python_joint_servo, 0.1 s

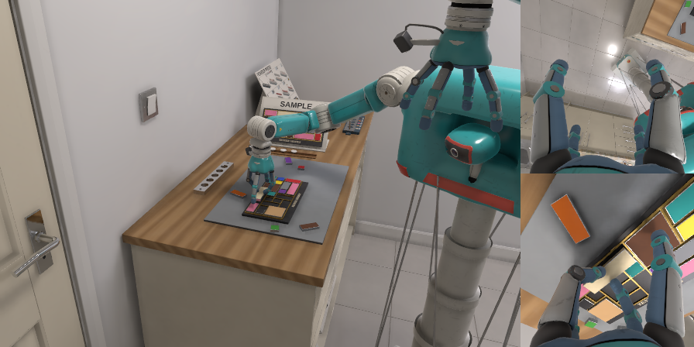R joints -12 57 14 104 -121 98 62, 284 -566 50, 0 0 -100, -49 87 0, 13, tips 0 -12 122, 78 0 121, 0 15 122, -76 0 122. L joints 123 29 -80 52 -60 109 -37, 480 58 501, 0 0 -100, 0 -100 0, 126, tips 0 73 123, 73 0 123, 0 -73 123, -73 0 123. Torso joints 547. Base. Camera 1136 318 695, -62 -65 -43, -73 69 2
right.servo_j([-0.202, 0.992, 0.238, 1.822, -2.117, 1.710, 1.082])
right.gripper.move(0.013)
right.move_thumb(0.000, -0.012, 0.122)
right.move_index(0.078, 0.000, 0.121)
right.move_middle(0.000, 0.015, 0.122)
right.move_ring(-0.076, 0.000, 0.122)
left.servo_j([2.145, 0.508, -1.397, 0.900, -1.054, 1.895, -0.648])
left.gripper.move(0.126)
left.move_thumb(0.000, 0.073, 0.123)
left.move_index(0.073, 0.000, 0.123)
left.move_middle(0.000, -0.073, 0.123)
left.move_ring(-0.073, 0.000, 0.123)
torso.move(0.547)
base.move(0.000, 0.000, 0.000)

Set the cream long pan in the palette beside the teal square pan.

right.servo_j([-0.235, 0.983, 0.262, 1.815, -2.122, 1.694, 1.095])
right.gripper.move(0.000)
right.move_thumb(0.000, -0.007, 0.119)
right.move_middle(0.000, 0.006, 0.118)
left.servo_j([2.145, 0.509, -1.397, 0.903, -1.054, 1.895, -0.646])
